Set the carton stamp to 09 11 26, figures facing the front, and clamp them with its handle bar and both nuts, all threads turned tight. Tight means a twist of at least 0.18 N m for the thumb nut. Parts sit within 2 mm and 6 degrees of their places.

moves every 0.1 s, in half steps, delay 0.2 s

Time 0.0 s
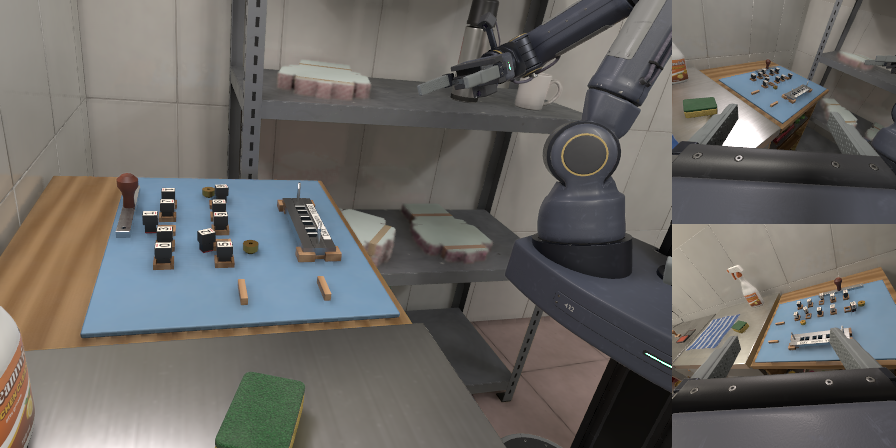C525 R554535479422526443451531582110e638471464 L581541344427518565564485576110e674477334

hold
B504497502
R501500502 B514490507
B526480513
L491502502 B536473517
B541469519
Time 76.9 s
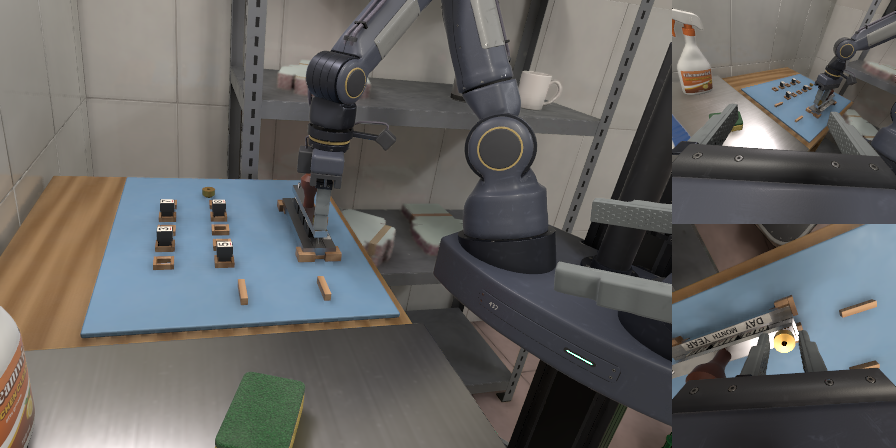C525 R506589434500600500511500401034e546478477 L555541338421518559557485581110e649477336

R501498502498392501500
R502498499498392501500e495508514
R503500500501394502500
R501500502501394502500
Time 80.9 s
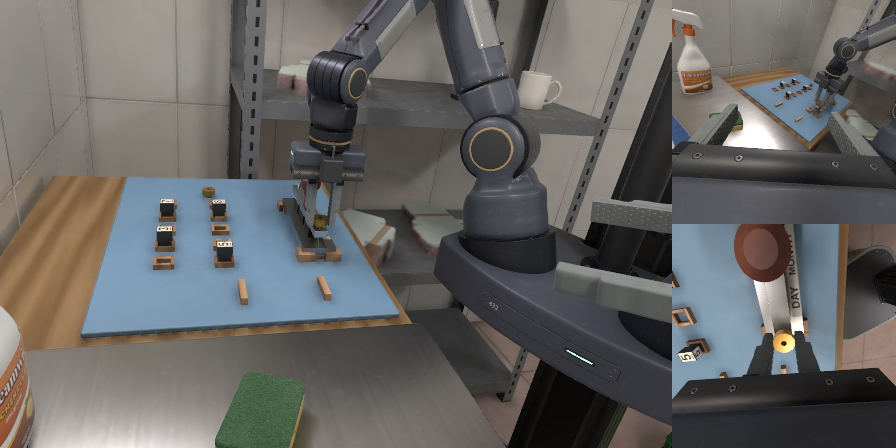C525 R506589434500600500599500510024e544481482 L555541338421518559557485581110e649477336

R501500502500606500500
R503500500500606500500e499498496
R503500500499606498500
R503500500499608498500
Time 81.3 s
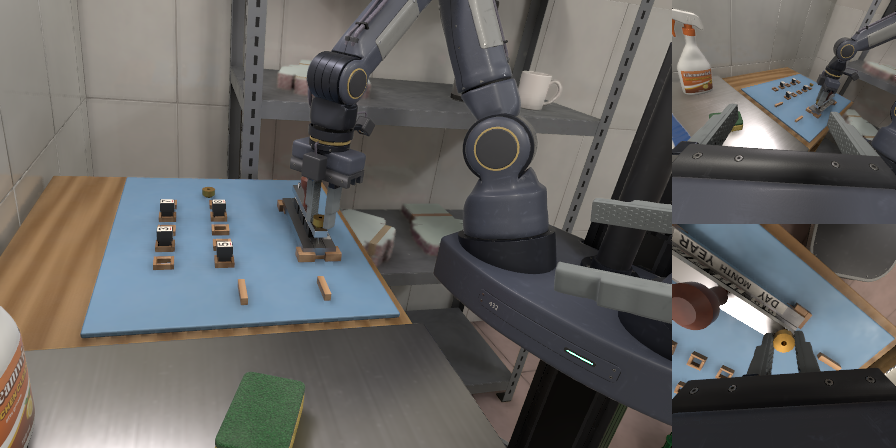C525 R506589434499600500576500435024e545479478 L555541338421518559557485581110e649477336

R503500500500606500500
R503500500500608500500
R503500500500608500500
R503500500500606500500
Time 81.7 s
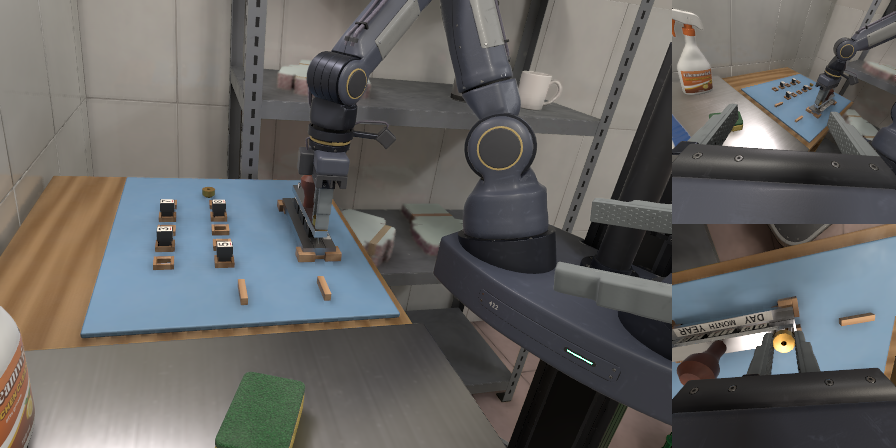C525 R506589434500600500495500400024e546478476 L555541338421518559557485581110e649477336

R503500500500608500500
R503500500500608500500e500500500
R503500500498606501500
R503500500498606501500
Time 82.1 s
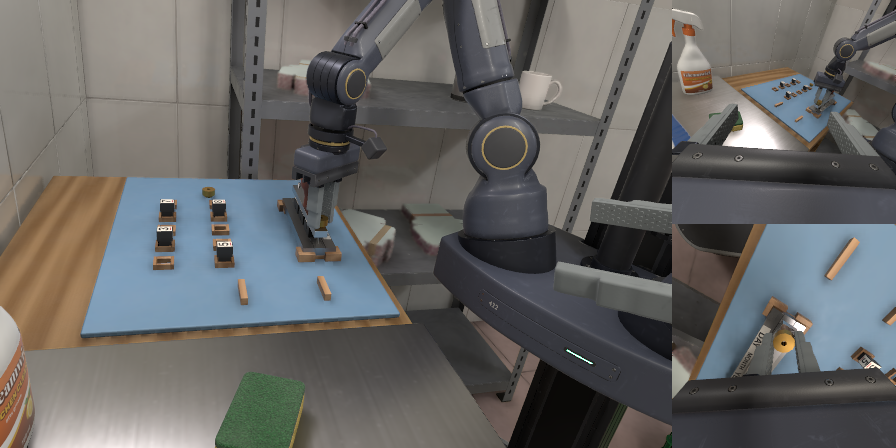C525 R506589434500600500432500427024e546477475 L555541338421518559557485581110e649477336

R503500500498598501510
R501500502500562500500
R501500502500522500500
hold
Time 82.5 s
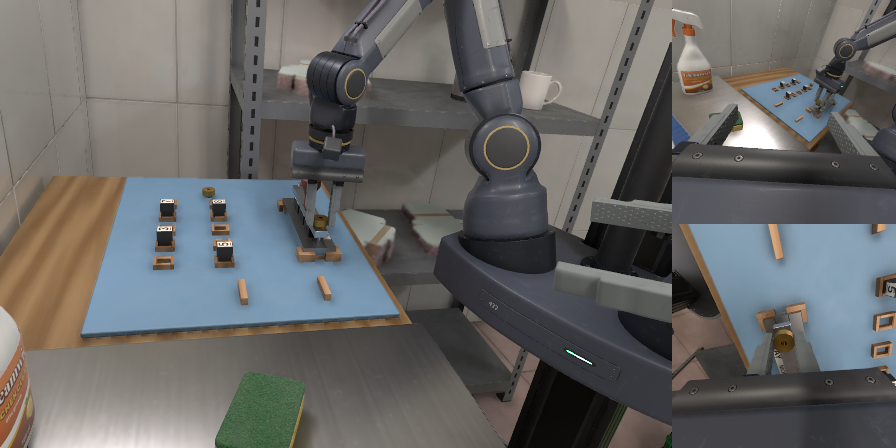C525 R506589434500600500400500496024e547477474 L555541338421518559557485581110e649477336

hold
hold
R500498500498456501500
R500498500498412501500
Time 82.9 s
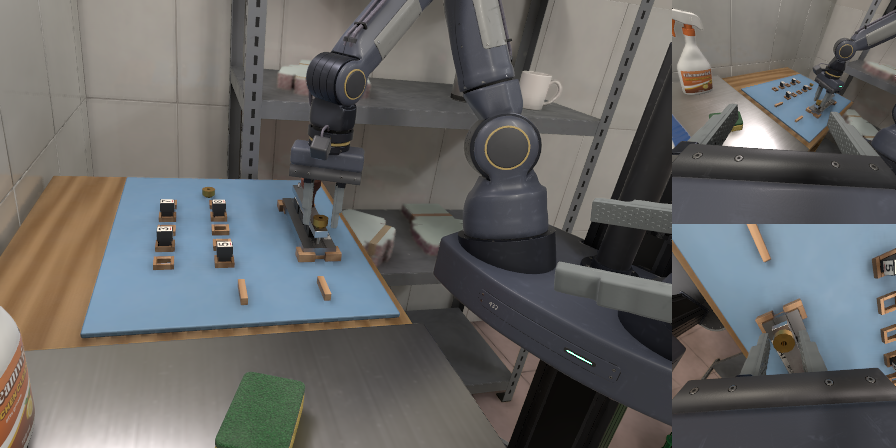C525 R506589434500600500400500506034e547477474 L555541338421518559557485581110e649477336

R503498500500396500500
R503498500500396500500e494506509
R501500502500396500500
R501500502500394500500
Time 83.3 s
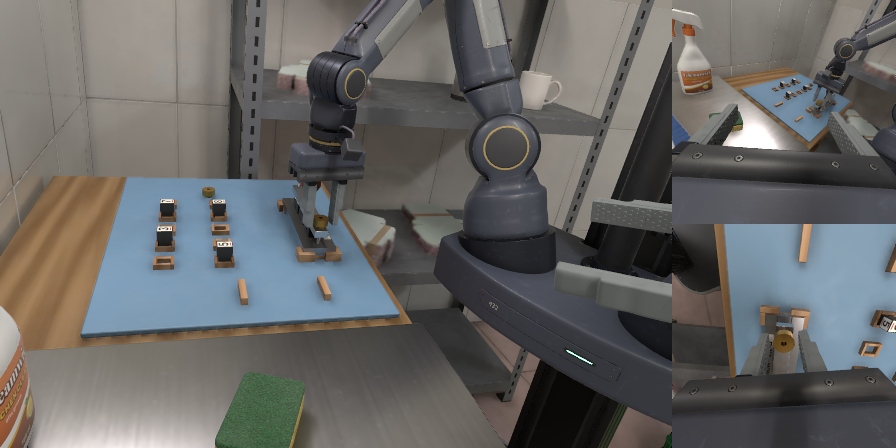C525 R506589434500600500414500448034e547477475 L555541338421518559557485581110e649477336

R503498500500396500500
R503498500500396500500
R501498502500394500500
R501500502500396500500e494506512
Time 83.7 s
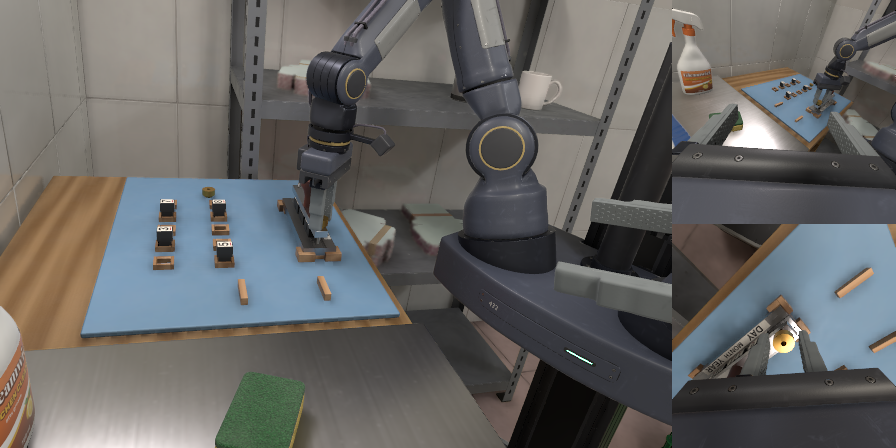C525 R506589434500600500477500403034e546478476 L555541338421518559557485581110e649477336

R501500502500396500500
R501498502500396500500
R500498500500396500500
R502498499498396501500
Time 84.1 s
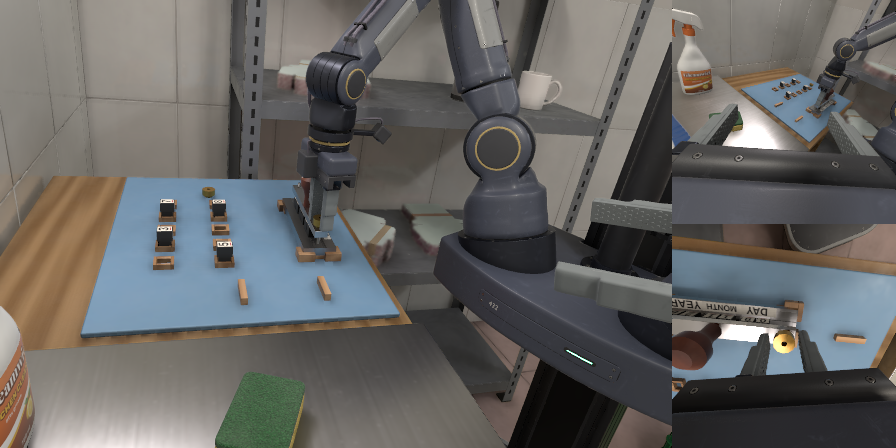C525 R506589434500600500552500415034e545479478 L555541338421518559557485581110e649477336

R503500500498396501500e497508515
R503500500501396502500
R501500502501396502500
R501498502500396500500
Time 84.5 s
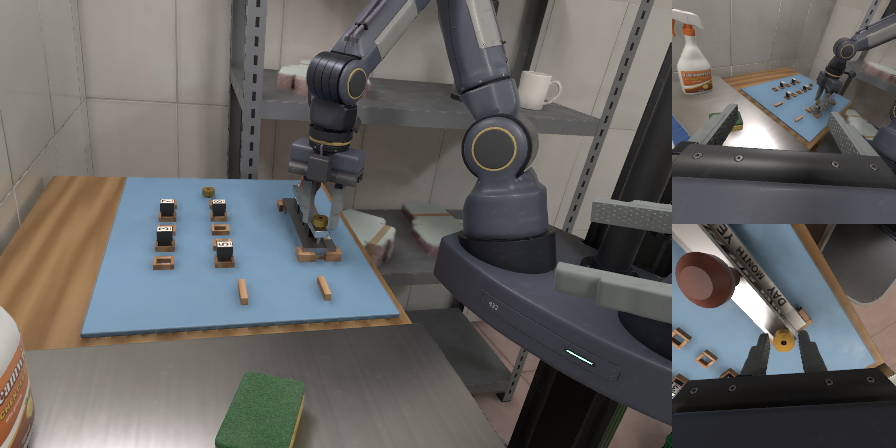C525 R506589434500600500597500477034e545480480 L555541338421518559557485581110e649477336

R501498502500398500500e492512519
R501498502500396500500
R501498502500396500500
R503498500500396500500e488518524
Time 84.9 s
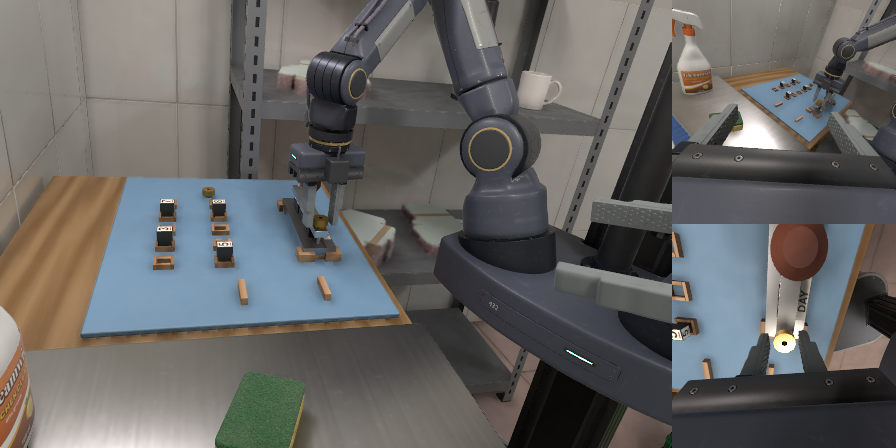C525 R506589434500600500585500552034e543482483 L555541338421518559557485581110e649477336

R503500500500394500500
R501500502500402500500
R501498502500440500500
hold
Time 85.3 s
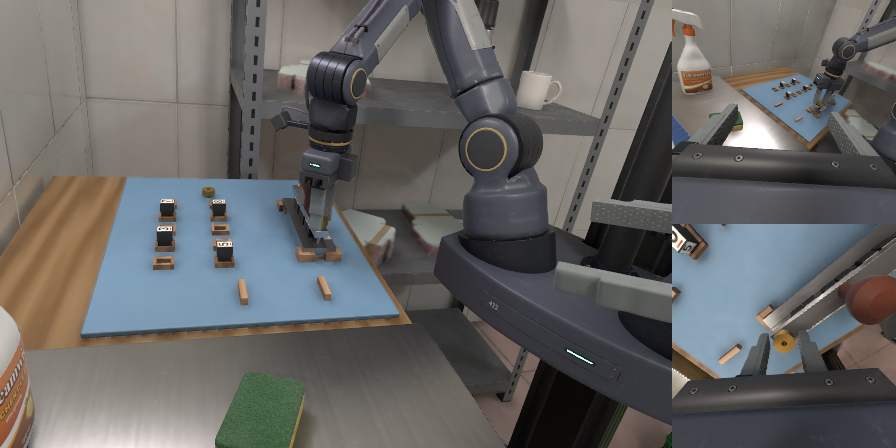C525 R506589434500600500523500597034e541486488 L555541338421518559557485581110e649477336

hold
R503500500498500501486
hold
R503498500500500500500
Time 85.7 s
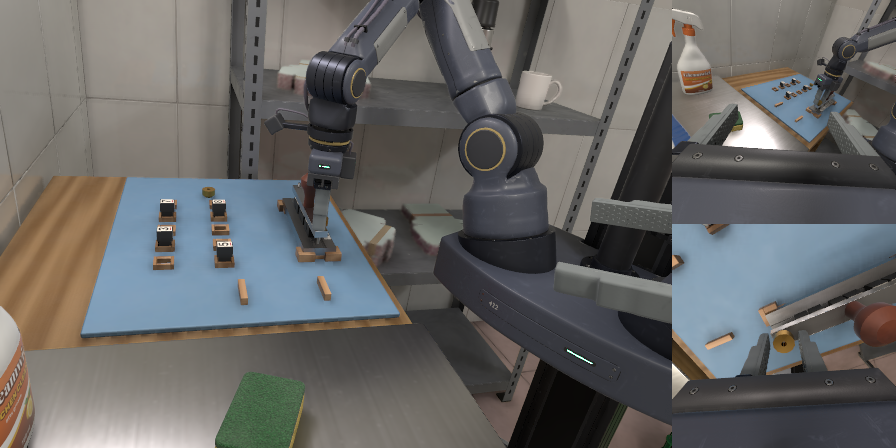C525 R506589434500600500506500600034e540487490 L555541338421518559557485581110e649477336

hold
hold
hold
hold
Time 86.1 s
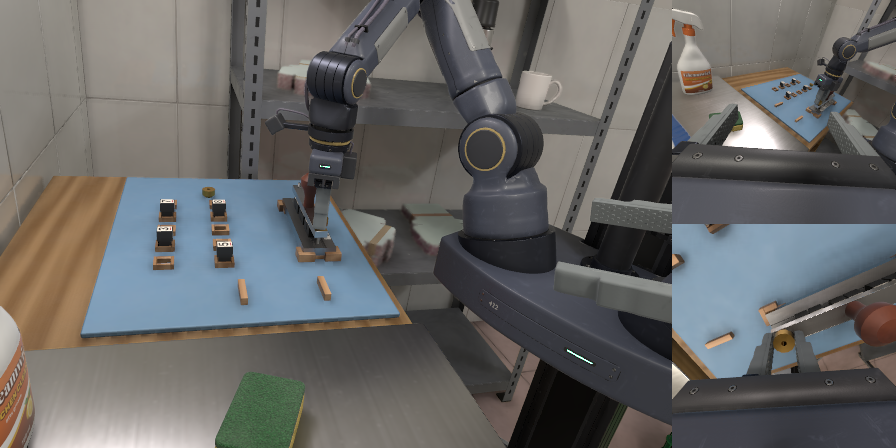C525 R506589434500600500506500600024e540487490 L555541338421518559557485581110e649477336

R501500502500500500495
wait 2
R501500502500544500500
R501500502500588500500
R501500502500604500500e510482477
R501500502500604500500
R501500502500604500500
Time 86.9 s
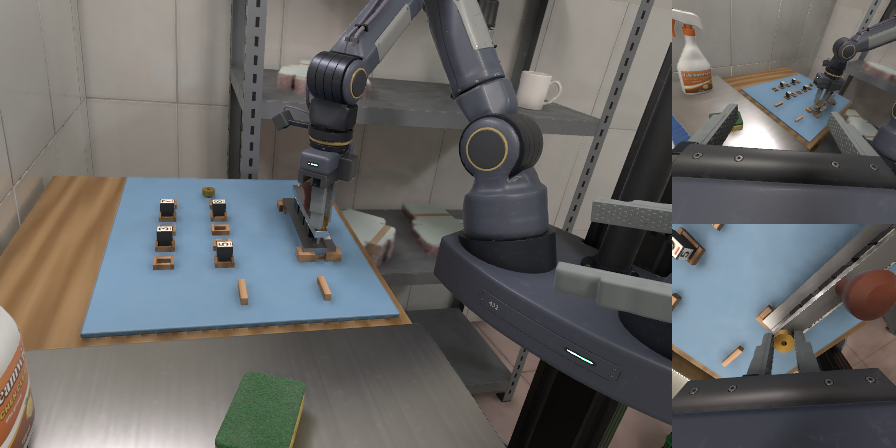C525 R506589434500600500546500589024e541485487 L555541338421518559557485581110e649477336

R501500502500602500500
R501500502500602500500
R501500502500604500500e504494489
R501500502500604500500
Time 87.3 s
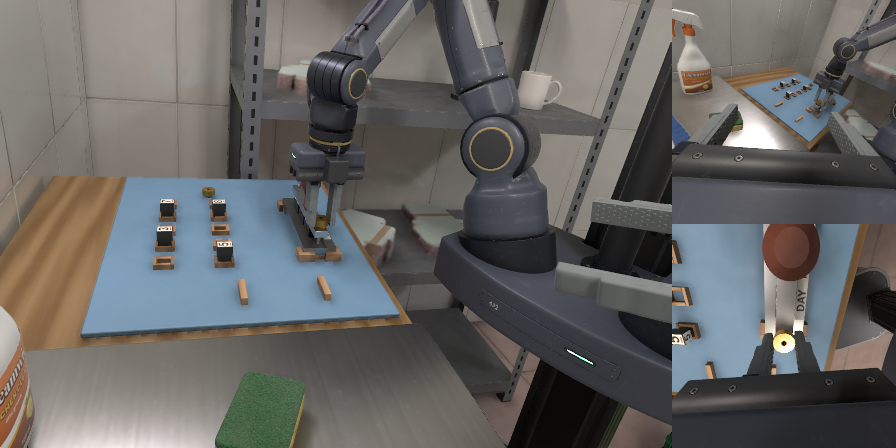C525 R506589434500600500595500530024e543481483 L555541338421518559557485581110e649477336

R501500502500602500500
R501500502500604500500
R501500502500604500500
R501500502500604500500
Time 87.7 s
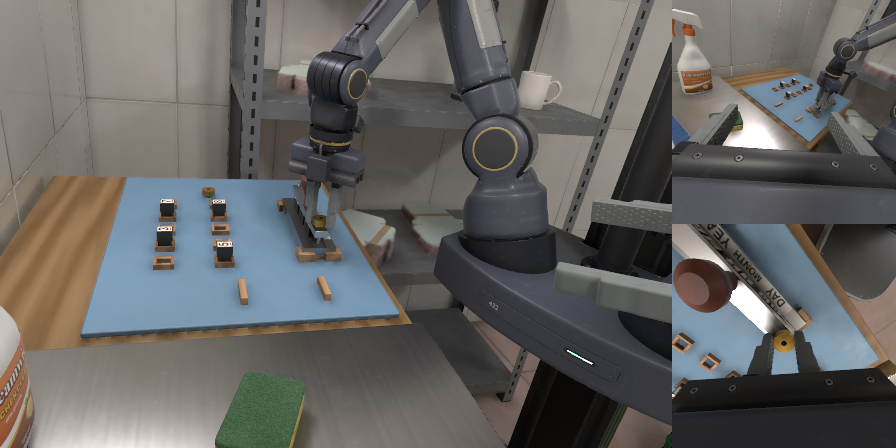C525 R506589434500600500589500454024e545480480 L555541338421518559557485581110e649477336

R501500502500602500500
R501500502500606500500e500500497
R501500502500606500500
R501500502500606500500
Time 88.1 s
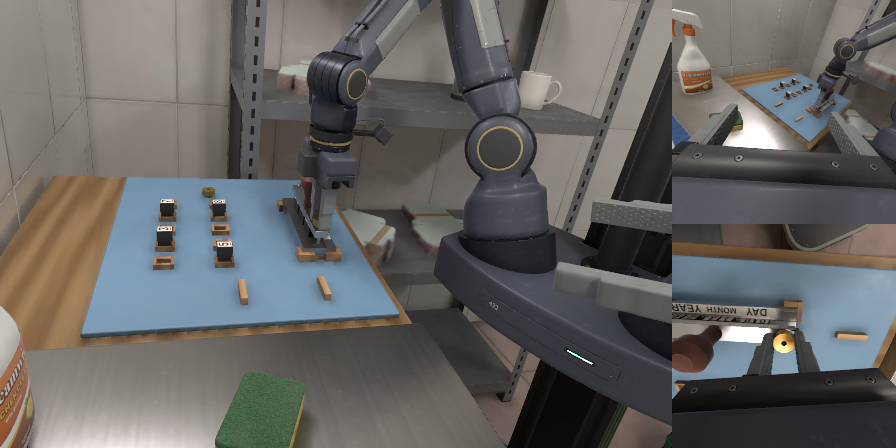C525 R506589434500600500531500405024e546478477 L555541338421518559557485581110e649477336

R501500502500604500500
R501500502500602500500
R501500502500602500500
R501500502500604500500
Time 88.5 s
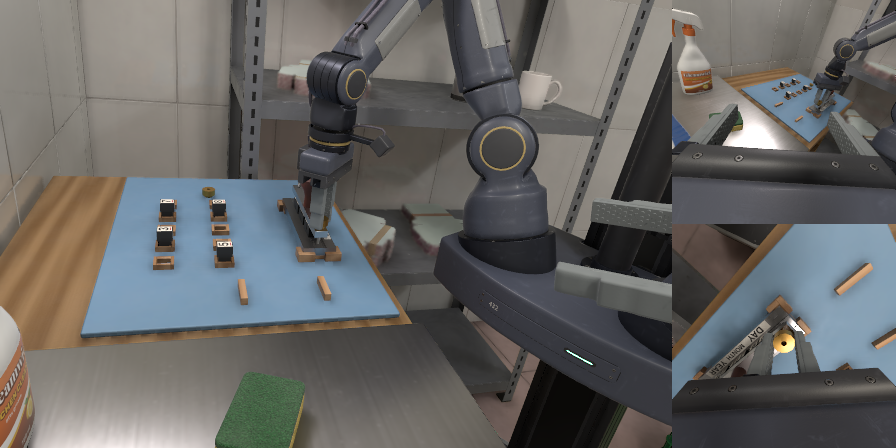C525 R506589434500600500454500411024e546478476 L555541338421518559557485581110e649477336

R501500502500604500500
R501500502500606500500
R501500502500596500510e498500501
R501500502500560500500
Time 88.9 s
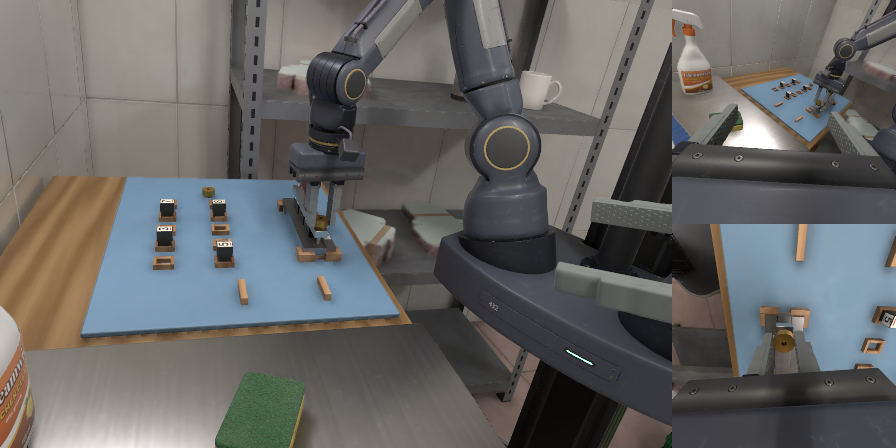C525 R506589434500600500405500470024e547477474 L555541338421518559557485581110e649477336

hold
hold
hold
hold
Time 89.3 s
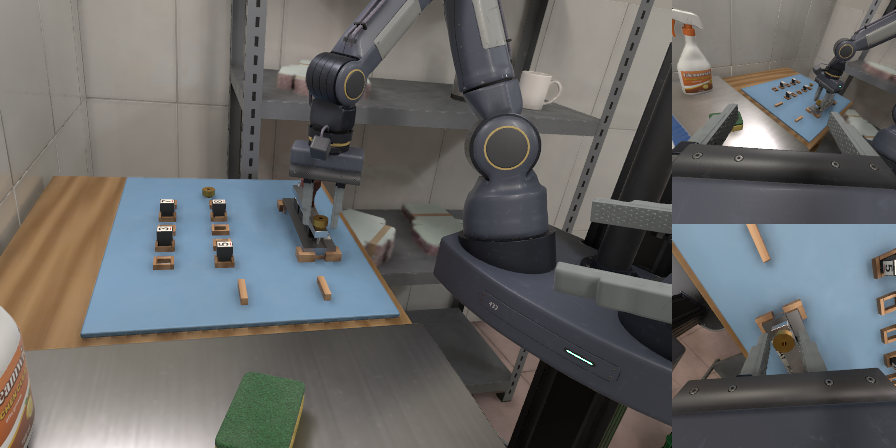C525 R506589434500600500400500506034e546477474 L555541338421518559557485581110e649477336

R503498500498456501500
R503498500498414501500
R501498502500396500500
R501500502500394500500
R500500500500398500500
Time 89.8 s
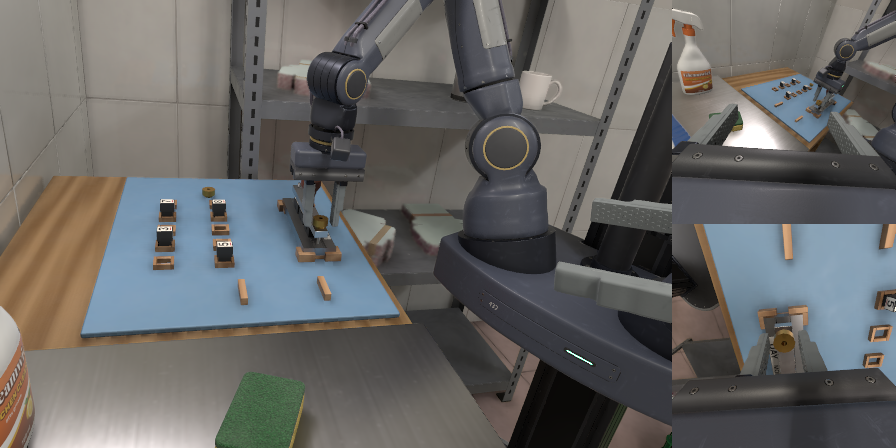C525 R506589434500600500410500455034e547477475 L555541338421518559557485581110e649477336

R503500500500396500500e494506509
R503498500500396500500
R501498502500398500500
R500498500500398500500
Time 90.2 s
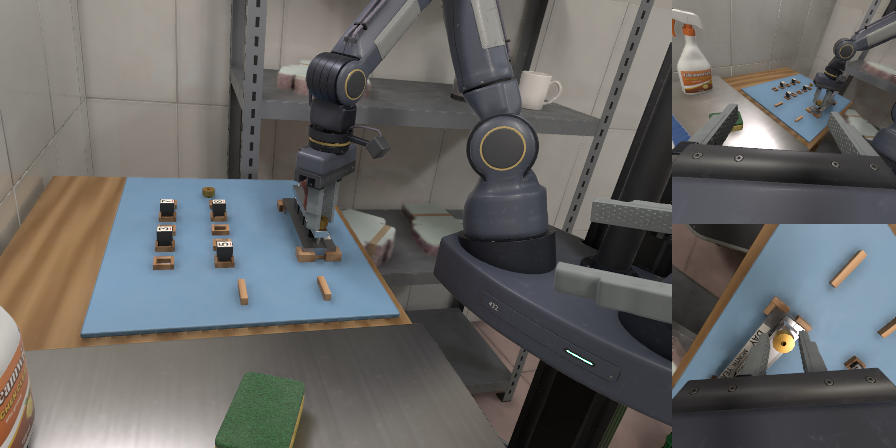C525 R506589434500600500459500409034e546478476 L555541338421518559557485581110e649477336

R503500500500396500500
R503500500500396500500e494506512
R501498502500396500500
R500498503498398501500
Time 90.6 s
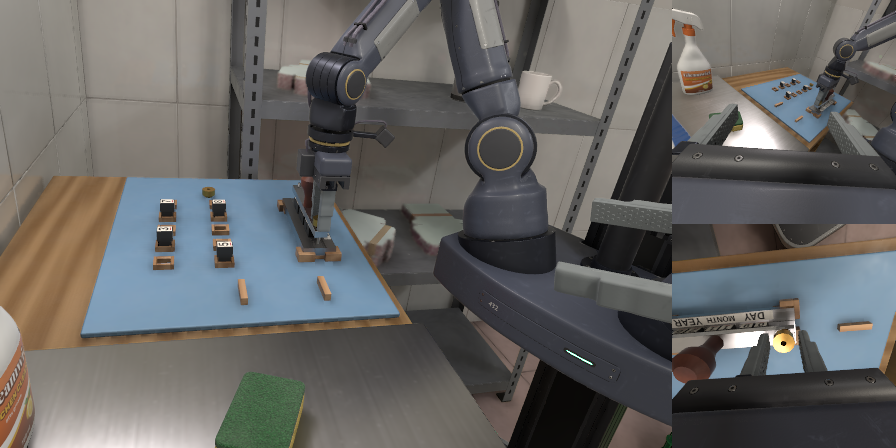C525 R506589434500600500535500406034e546478477 L555541338421518559557485581110e649477336

R501498502498398501500
R503500500501394502500e492508513
R503500500501396502500
R501500502500396500500
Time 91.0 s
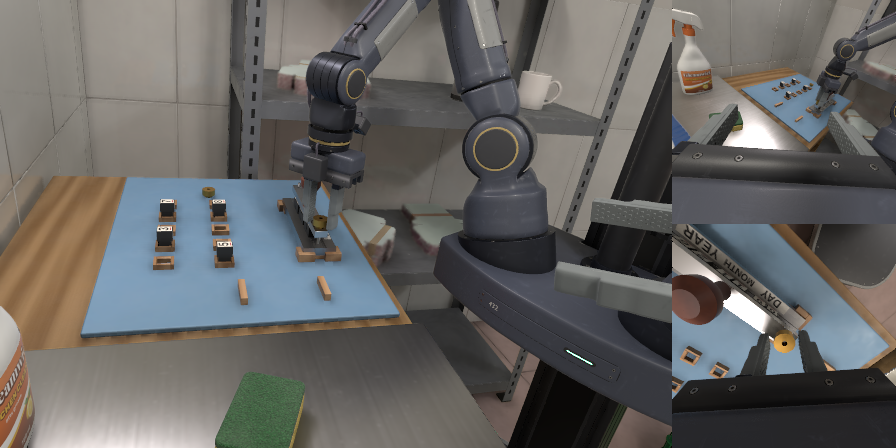C525 R506589434500600500591500458034e545479479 L555541338421518559557485581110e649477336

R501498502500398500500
R503498500500396500500e492512519
R503498500500394500500
R501500502500398500500
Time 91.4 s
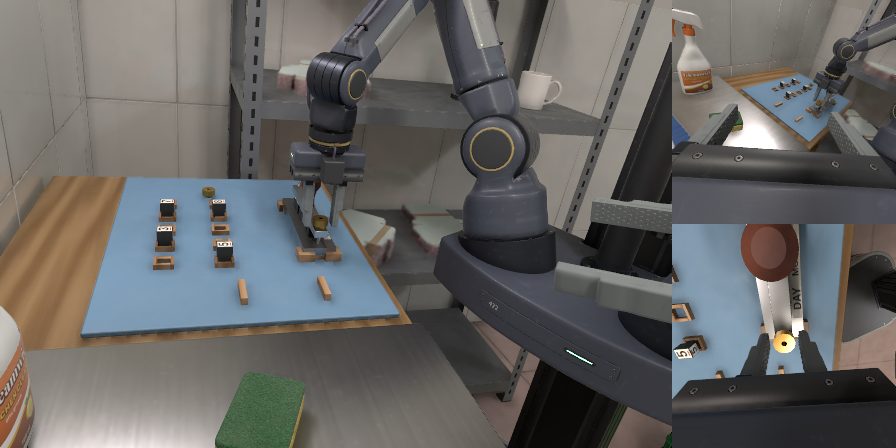C525 R506589434500600500594500535034e544481482 L555541338421518559557485581110e649477336

R501500502500398500500e488518524
R501498502500394500500
R501498502500404500500
R502498499498440501500
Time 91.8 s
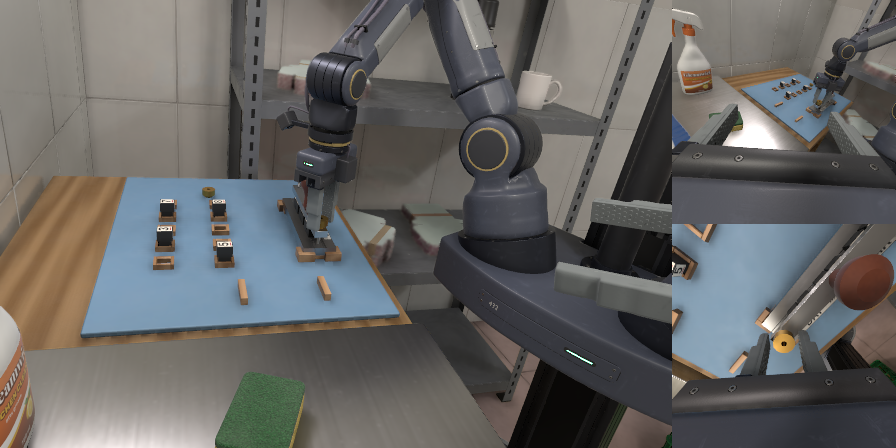C525 R506589434500600500542500591034e541485487 L555541338421518559557485581110e649477336

R502500499498478501500
hold
R503498500500500500486
hold
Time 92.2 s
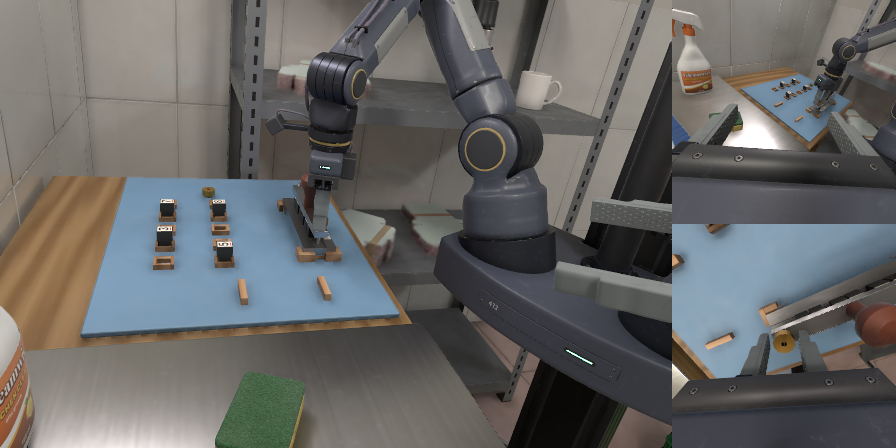C525 R506589434500600500506500600034e540487490 L555541338421518559557485581110e649477336

R501498502
hold
hold
hold
hold
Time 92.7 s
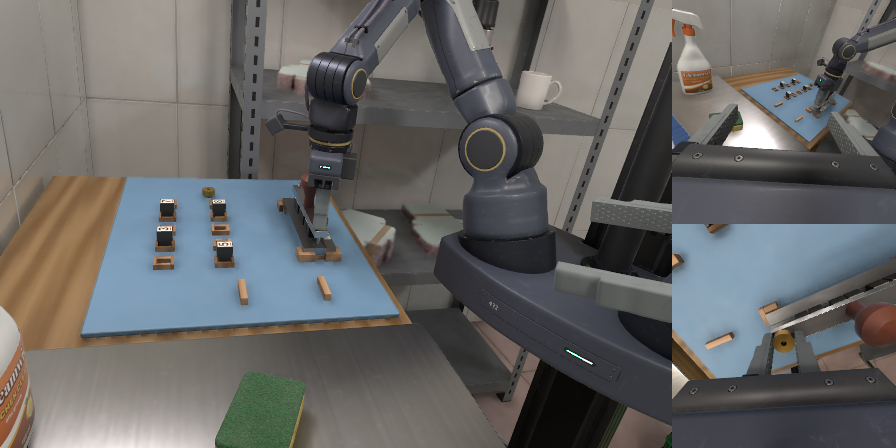C525 R506589434500600500506500600024e540487490 L555541338421518559557485581110e649477336

R501498502500500500495
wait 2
R503500500500544500500e503494490
R503500500500588500500
R503500500500602500500
R503500500500604500500
R501500502500606500500e507488482
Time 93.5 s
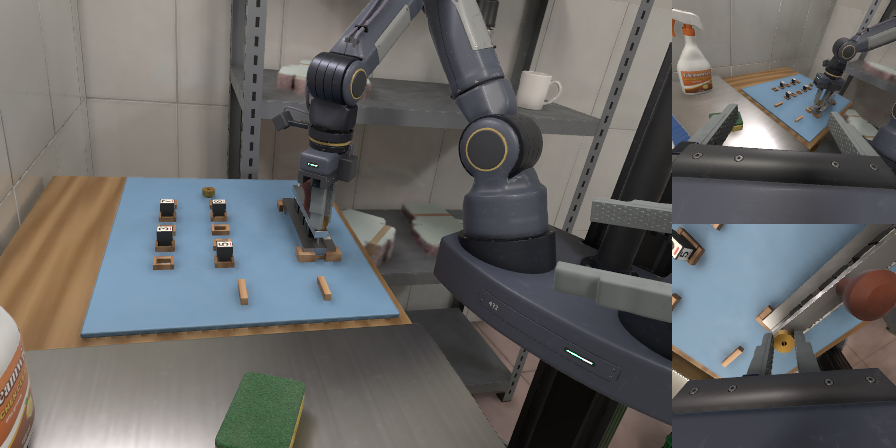C525 R506589434500600500546500589024e541485488 L555541338421518559557485581110e649477336

R501500502500604500500
R501500502500602500500
R503500500500604500500
R503500500500604500500
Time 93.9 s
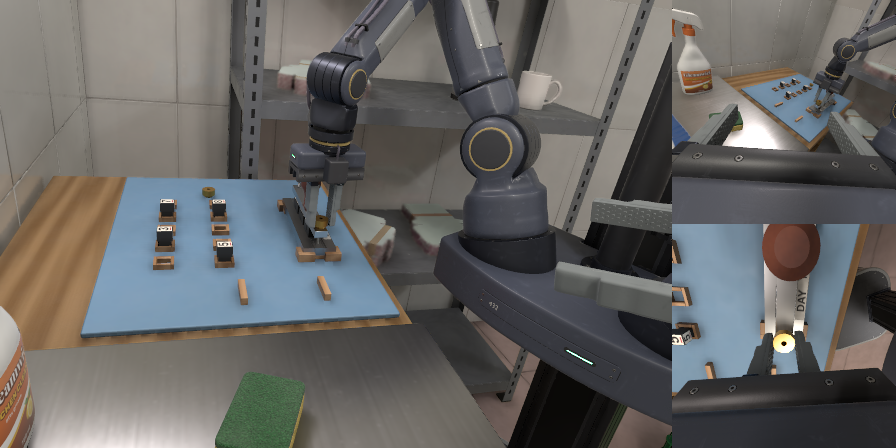C525 R506589434500600500595500530024e543482483 L555541338421518559557485581110e649477336

R503500500500602500500
R503500500500606500500
R501500502500604500500e499498496
R501500502500604500500
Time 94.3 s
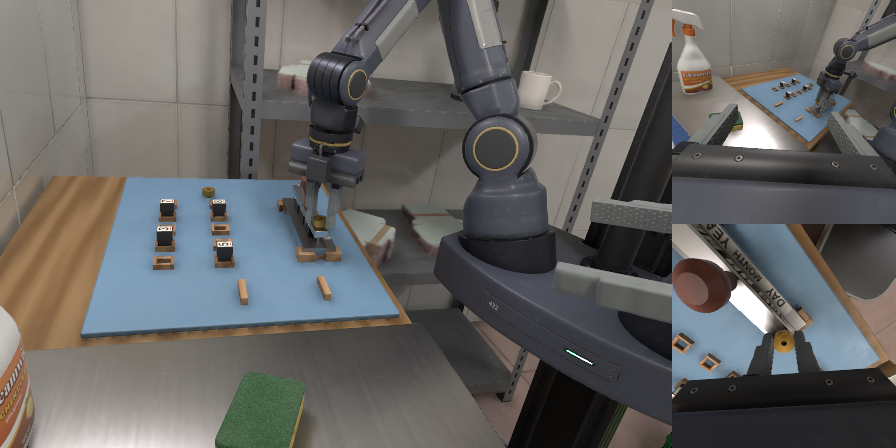C525 R506589434500600500589500454024e545479479 L555541338421518559557485581110e649477336

R501500502500604500500
R501500502500604500500
R503500500500606500500
R503500500500602500500
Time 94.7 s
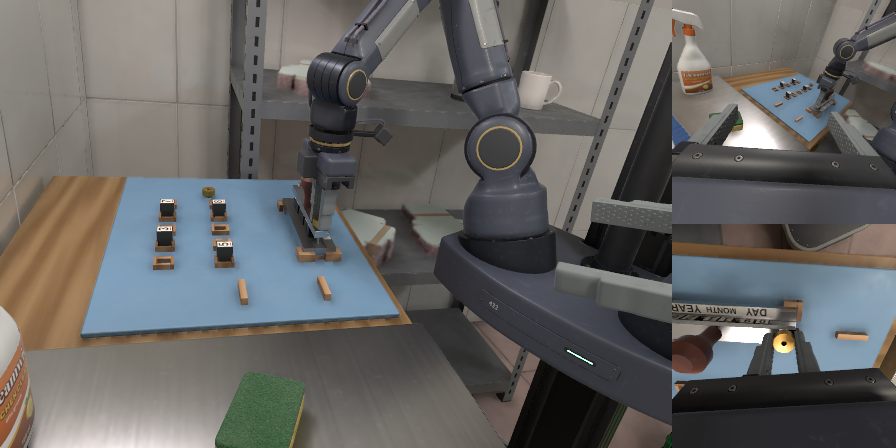C525 R506589434500600500530500405024e545479478 L555541338421518559557485581110e649477336

R501500502500604500500
R501500502500606500500
R501500502500604500500e500500500
R501500502500602500500
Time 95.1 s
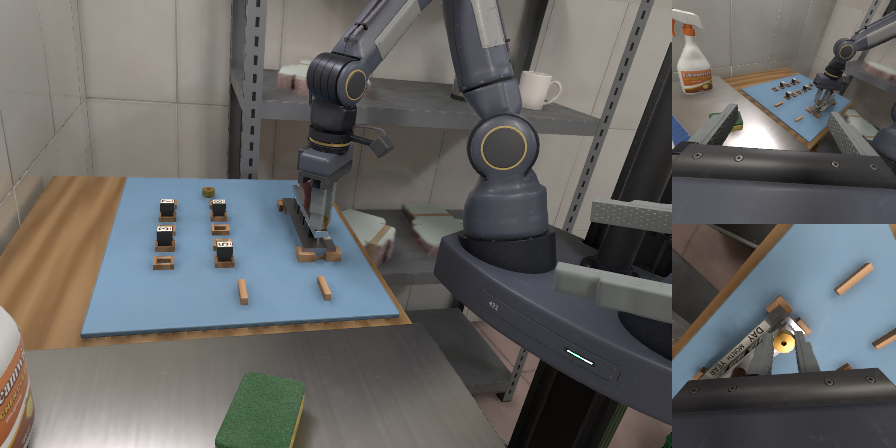C525 R506589434500600500445500416024e546477475 L555541338421518559557485581110e649477336

R501500502498602501500
R501500502498606501500
R501500502500596500510
R501500502500560500500
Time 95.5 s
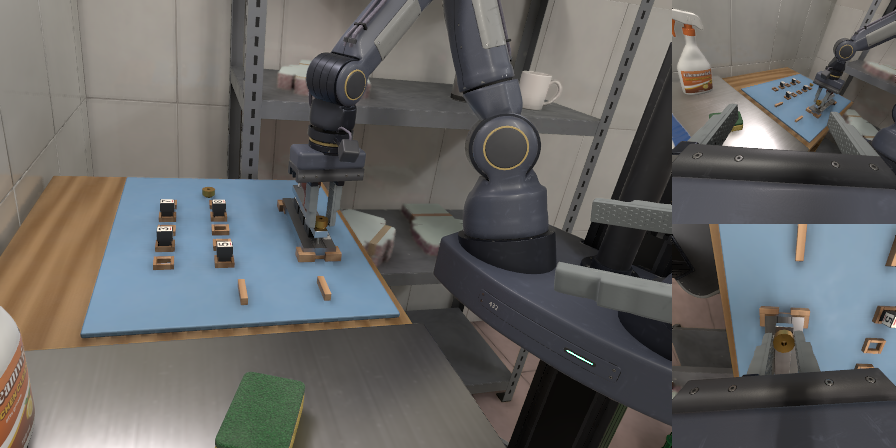C525 R506589434500600500402500479024e546477474 L555541338421518559557485581110e649477336

R501500502498522501500
hold
R503498500
hold
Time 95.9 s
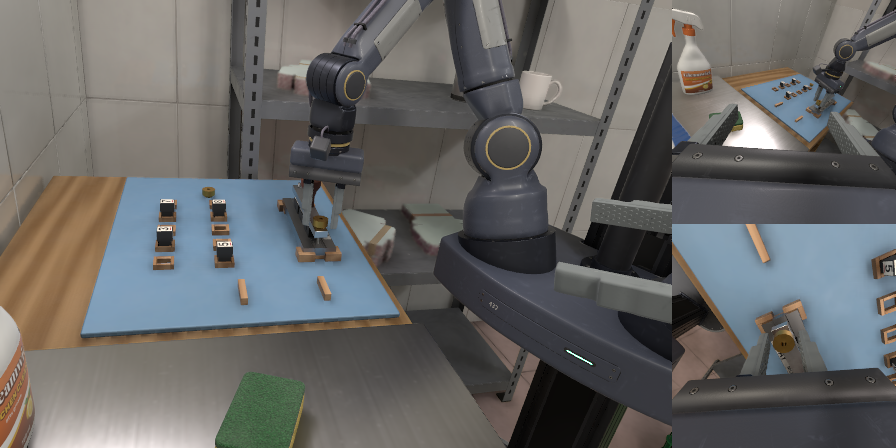C525 R506589434500600500400500507034e547477474 L555541338421518559557485581110e649477336

hold
hold
R501482502
R498462504500496500500
R487440512500484500500
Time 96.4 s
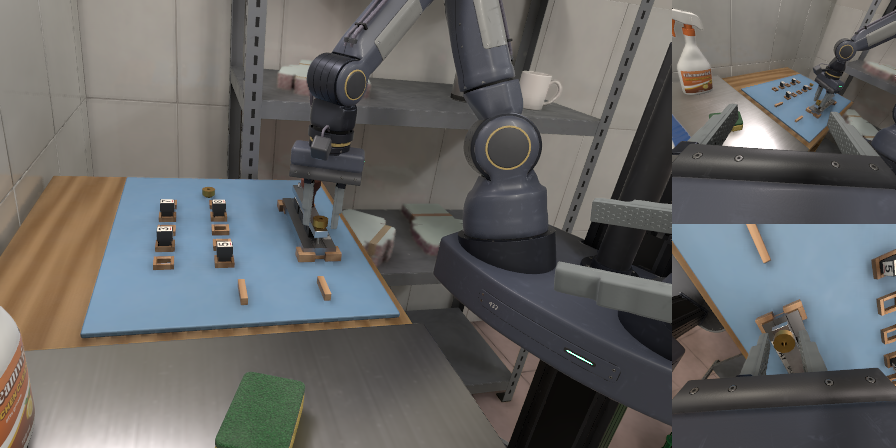C525 R506588434500600499400500506034e548476474 L555541338421518559557485581110e649477336

R474426525500472500500
R454434542500452500500
R440456556500434500500
R430482563500424500500
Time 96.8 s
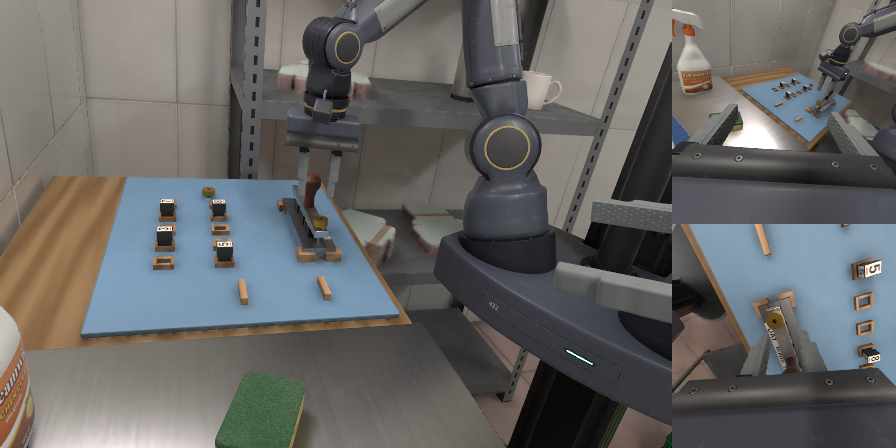C525 R501575438500600499400499490034e555474473 L555541338421518559557485581110e649477336

R425498567501420502507
R425510567501420502500e449524522
R428516565501420502500
R430524566500422500500
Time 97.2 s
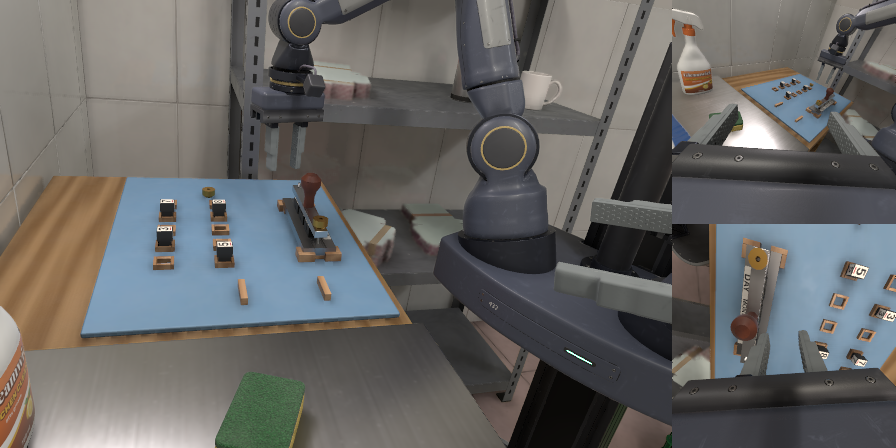C525 R485572451500600499421499439034e552475475 L555541338421518559557485581110e649477336

R430530563501424502500
R432534562501426502500
R432536559501426502500
R434540558501426502500
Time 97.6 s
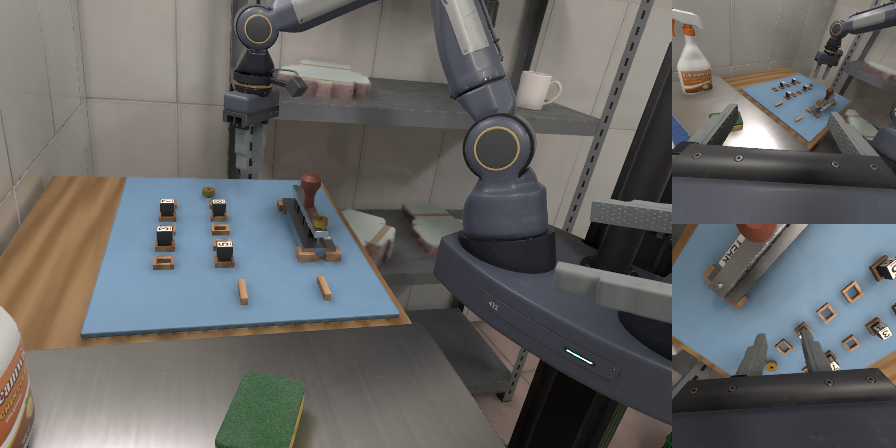C525 R469578465500600499468500405041e539483481 L555541338421518559557485581110e649477336

R438544557501430502500e448566537
R443548551501436502500
R453546544501446502500
R469536529500464500500
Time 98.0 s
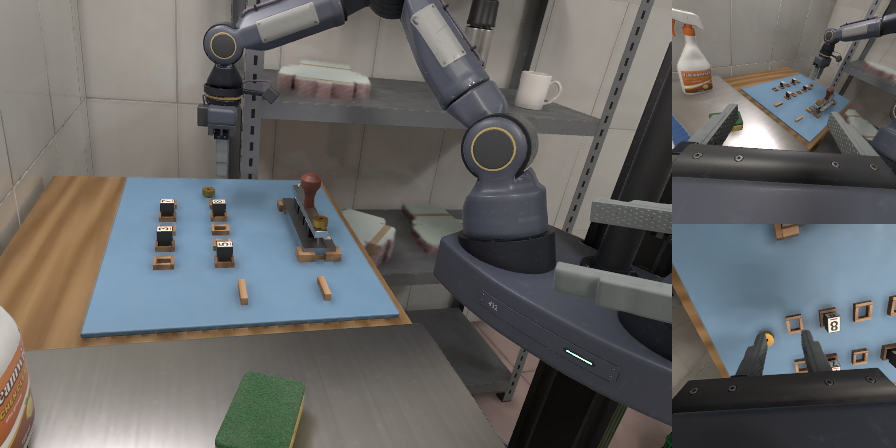C525 R455588478500600500521500402041e527496488 L555541338421518559557485581110e649477336

R484524515500480500500
R495510504
hold
hold
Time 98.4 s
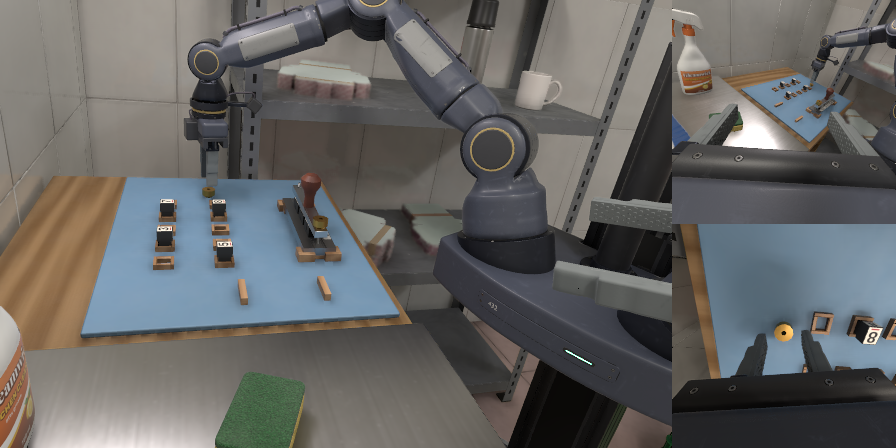C525 R448595484501600500544499410041e520506492 L555541338421518559557485581110e649477336

R503498500
R503500500
R503510500500494503500
R503522500500488503500
R503526500500490500500
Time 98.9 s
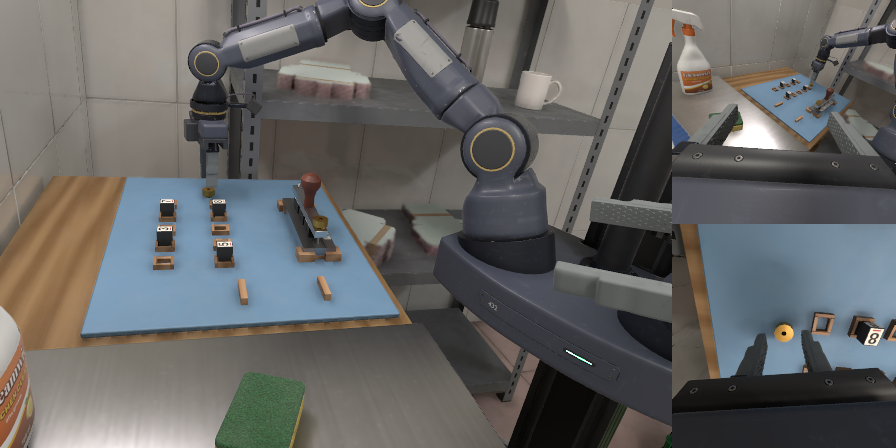C525 R448596484500600500543500410041e520506492 L555541338421518559557485581110e649477336

R502522499
R502516499
R503508500500502500479
hold
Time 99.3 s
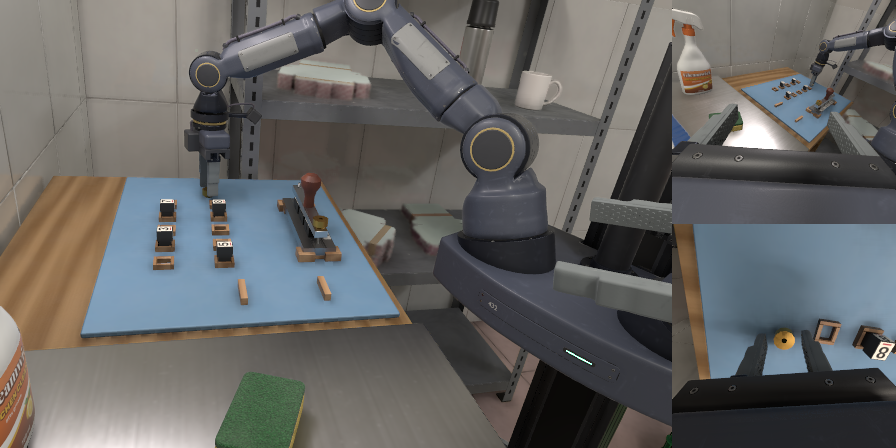C525 R448601484500600500549500413041e519508493 L555541338421518559557485581110e649477336

hold
hold
hold
hold
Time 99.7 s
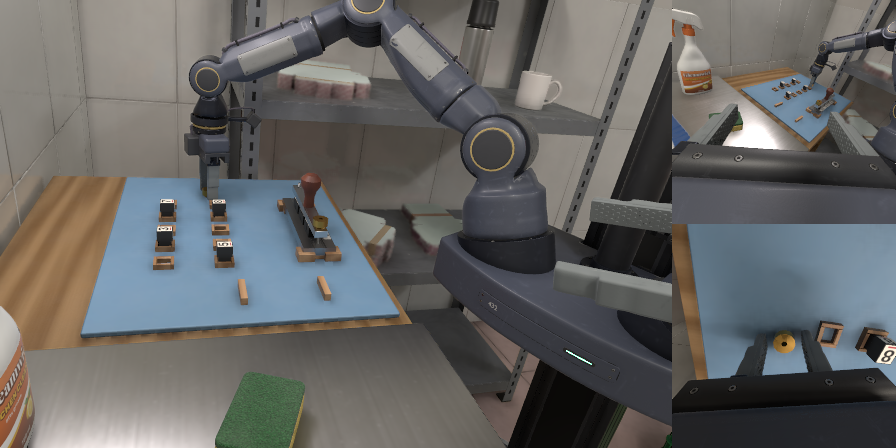C525 R449602484500600500548500412041e518509493 L555541338421518559557485581110e649477336

R502494499
R502478499
R503460500500498500495
R507454500500492500500
